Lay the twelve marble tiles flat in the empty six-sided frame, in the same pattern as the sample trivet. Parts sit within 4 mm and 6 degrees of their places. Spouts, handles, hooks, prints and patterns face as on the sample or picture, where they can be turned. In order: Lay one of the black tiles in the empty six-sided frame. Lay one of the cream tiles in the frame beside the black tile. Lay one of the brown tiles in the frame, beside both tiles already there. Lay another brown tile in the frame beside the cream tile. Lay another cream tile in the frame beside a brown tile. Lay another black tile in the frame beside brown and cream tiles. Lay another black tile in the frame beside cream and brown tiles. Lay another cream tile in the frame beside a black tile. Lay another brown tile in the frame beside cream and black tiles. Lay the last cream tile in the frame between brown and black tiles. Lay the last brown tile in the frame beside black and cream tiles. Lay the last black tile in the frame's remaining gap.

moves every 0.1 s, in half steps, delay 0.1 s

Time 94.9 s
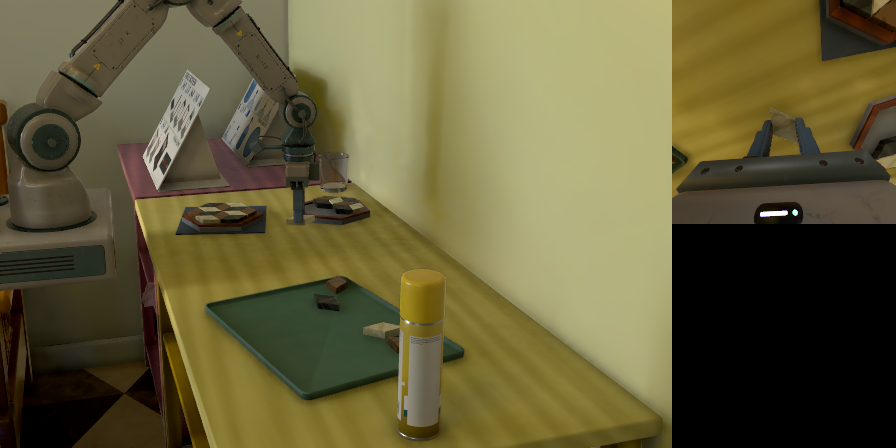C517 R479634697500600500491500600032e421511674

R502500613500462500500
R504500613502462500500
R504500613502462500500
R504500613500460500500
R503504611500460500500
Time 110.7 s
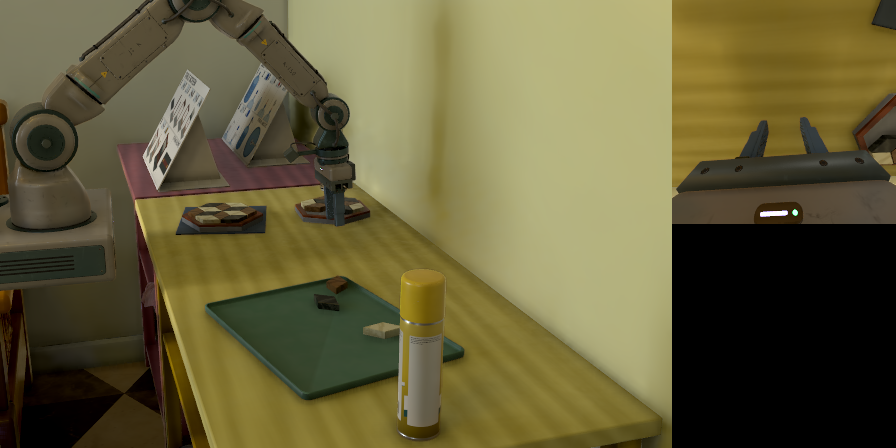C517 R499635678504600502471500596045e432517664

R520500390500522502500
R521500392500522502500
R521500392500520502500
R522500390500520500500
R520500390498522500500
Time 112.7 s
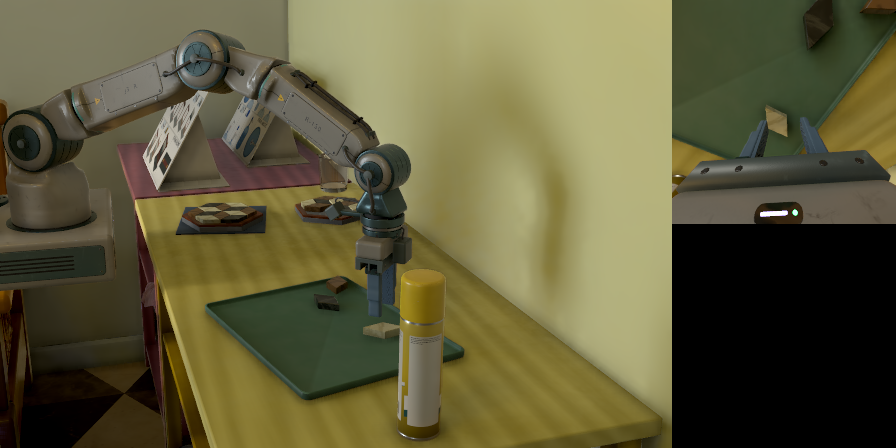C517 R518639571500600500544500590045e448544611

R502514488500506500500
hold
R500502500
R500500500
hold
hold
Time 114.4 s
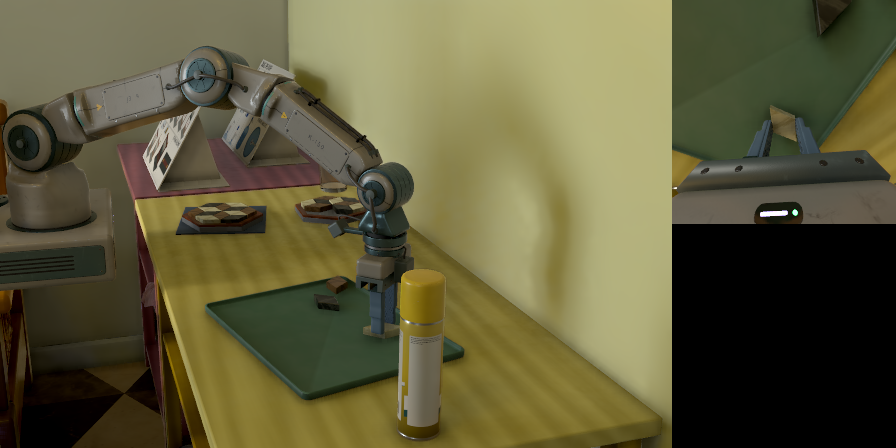C517 R518644570500600500546500589032e449548610

hold
hold
R500488502
R499474506
R495460527498496500500
R491458553500492500500
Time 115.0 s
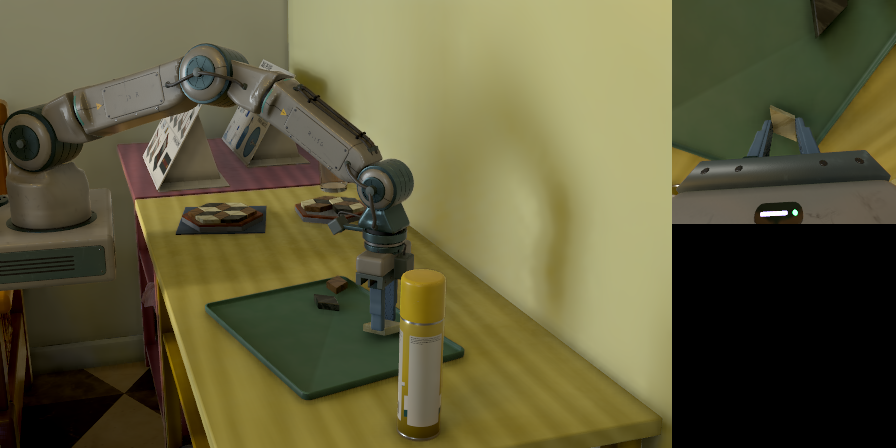C517 R518640571500600500545500589032e448544612

R488464583500484500500
R484476603500480500500
R482486613500476500500
R481492615500476502500e487456567
R481496615500476502500
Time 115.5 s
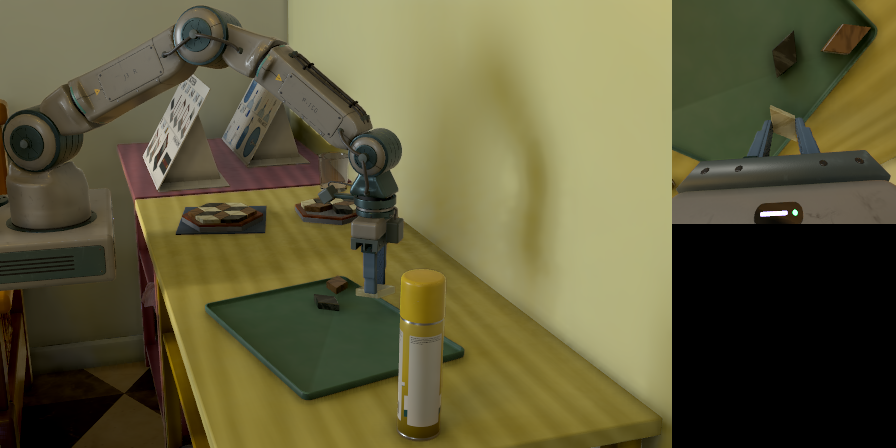C517 R515634594500600500531500595032e444529627

R483498615500476500500
R481500615500476500500
R482500613502476500500
R481500615502476500500
R481498615500476500500
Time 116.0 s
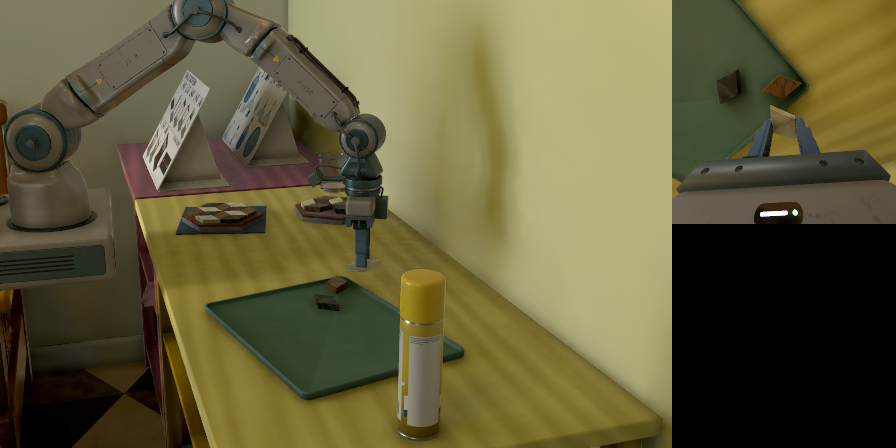C517 R510634624500600500509500600032e440522641

R481498615500476500500
R483500615500476500500
R482500613500476500500
R482500613500476500500
R481498615502476500500
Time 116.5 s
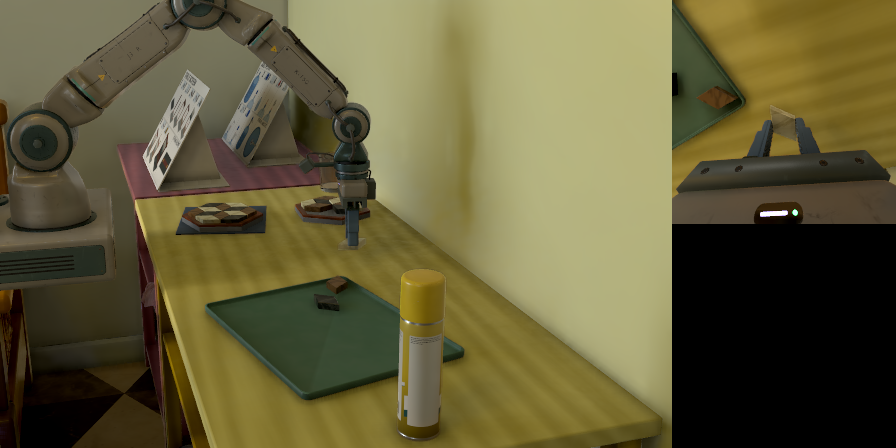C517 R505634657500600500485500599032e437519655

R481500615502476500500
R482500613500476500500
R481500615500476500500
R481498615500476500500
R482498613500476500500
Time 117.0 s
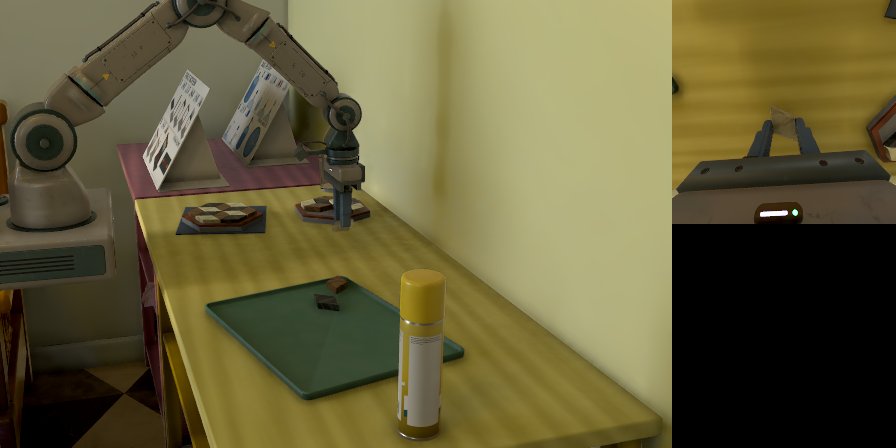C517 R501634685500600500466500594032e434521668

R482500613500476500500
R482500613500476500500
R481502615502476500500
R482502613502476500500
R484506601500476500500
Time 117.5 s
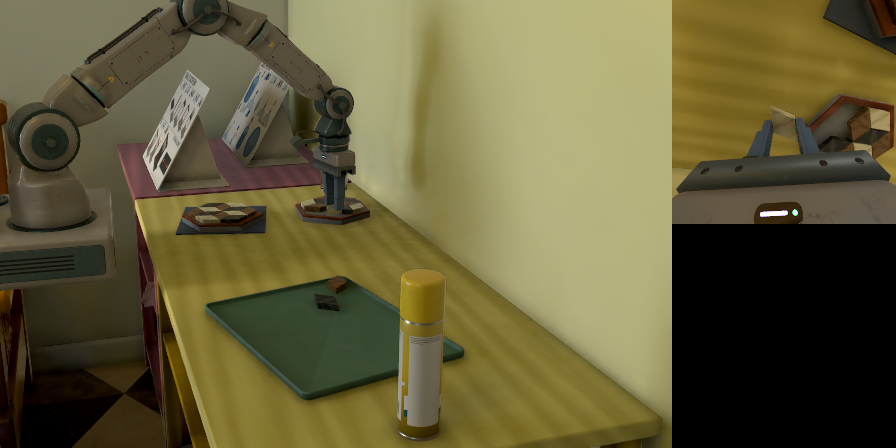C517 R496634714500600500446500584032e432527681

R484508589500476500500
R488512571500480498500
R492514551500484498500
R496514532502488500500
R499512514
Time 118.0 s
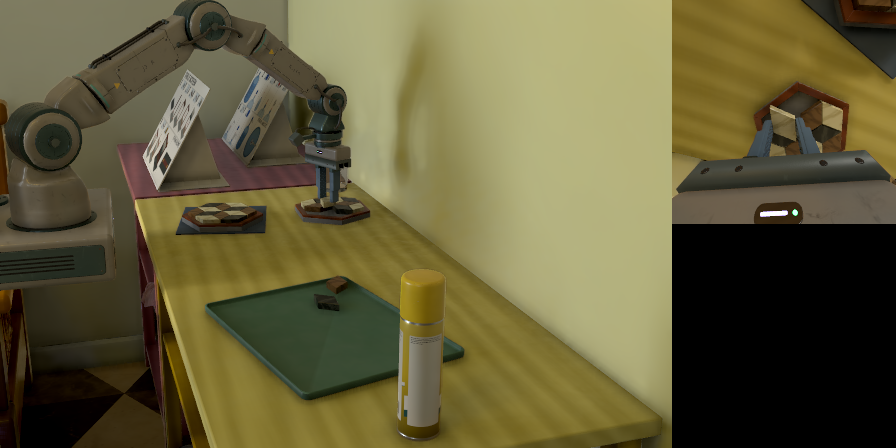C517 R493637734500600500431500572032e432534689

R499506504500498500500
hold
hold
hold
hold
R500502500
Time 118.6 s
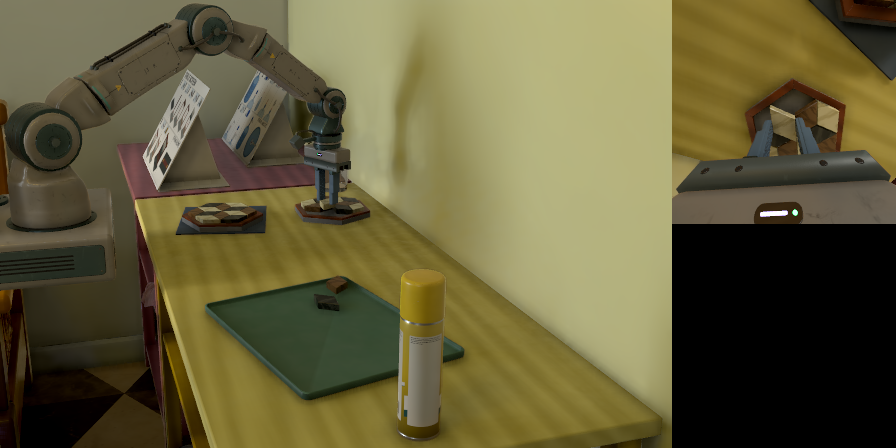C517 R493638735500600500430500572032e432535689

R500506500
R502508498
R502508500
R502508502
R501510504
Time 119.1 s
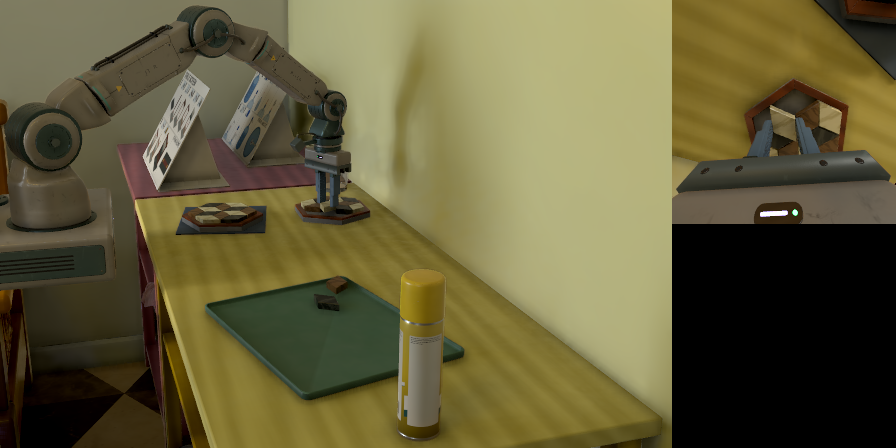C517 R494640735500600500430500572032e433536690

R501508504
R500506502500500500510
R498502500500500500506
hold
R500500500
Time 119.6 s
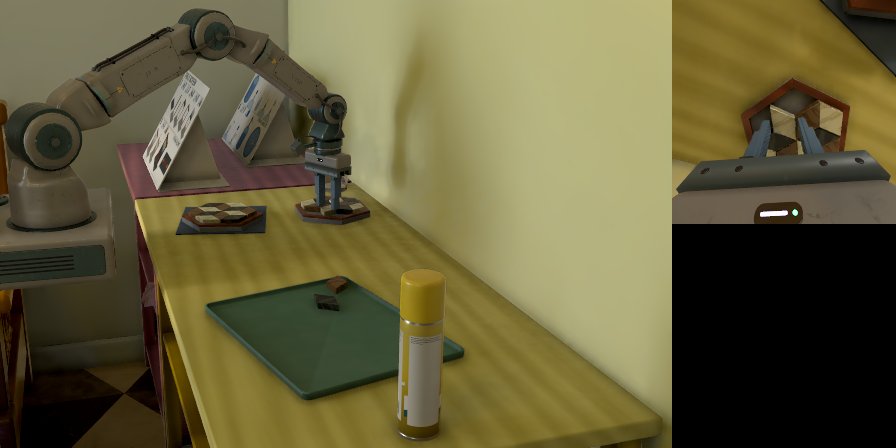C517 R494642736500600500430500572038e433537690

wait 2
R501488496500498500500
R501478486500498500507
R501472464500496500500
R504472438500494500500
R505478411500494500500
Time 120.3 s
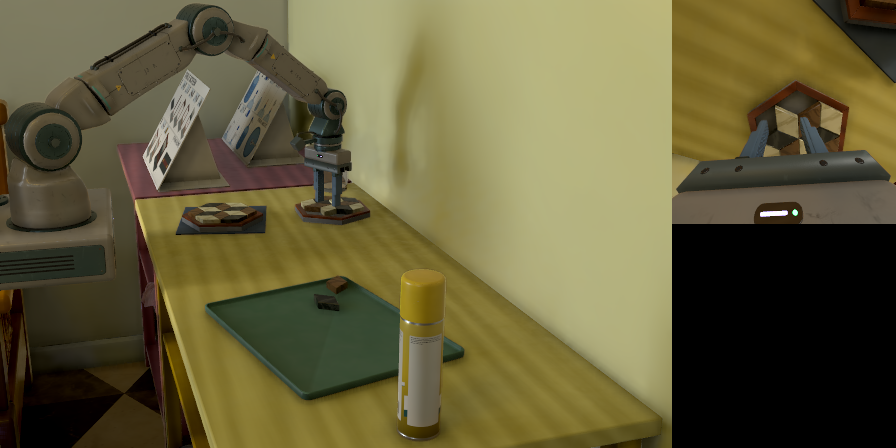C517 R494638731500600500429500570045e432531686

R506484395500494500500
R506492389500494500500e500460447
R506496389
R506498389498496500500
R508500389498494500500
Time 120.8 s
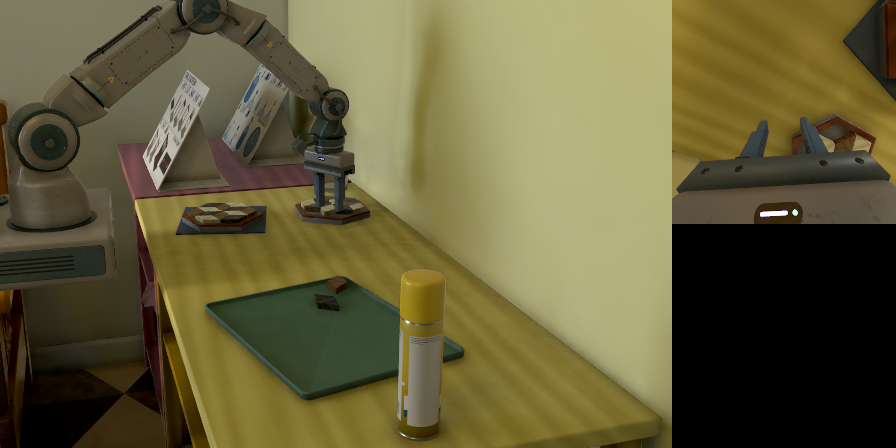C517 R495634703500600500425500567045e432521671

R508500389500494502500
R506500389500494502500
R506498389500494500500
R506500389498494500500
R508500389498494500500
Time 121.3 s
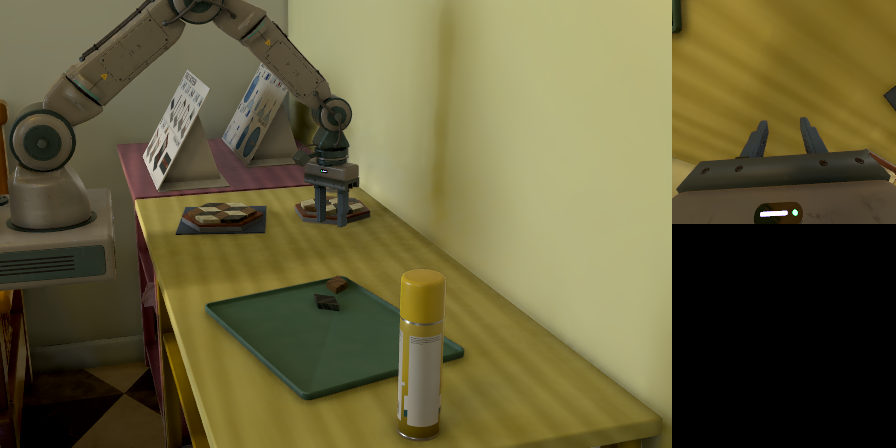C517 R497634671500600500421500562045e434516655

R506500389500494500500
R506500389500494500500
R506502389500496500500
R508504389500496500500
R508506389500494500500
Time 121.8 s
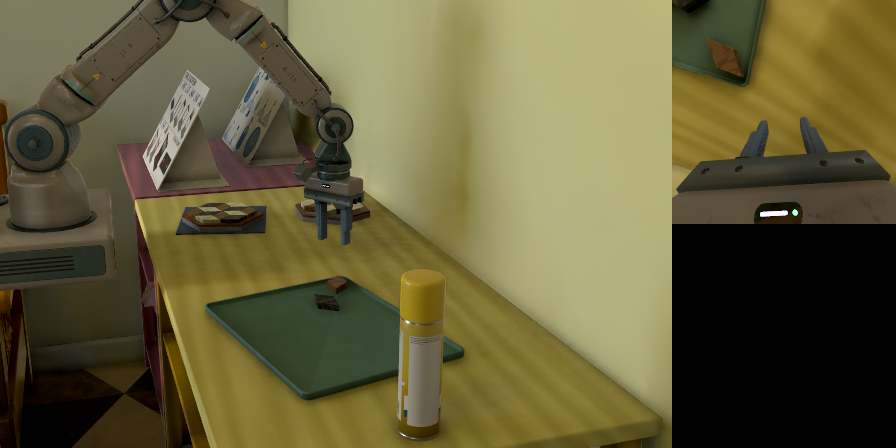C517 R498635642500600500419500558045e434515639

R506510399498494500500
R505514415498494500500
R505518436500496500500
R503520452500496500500
R502520472
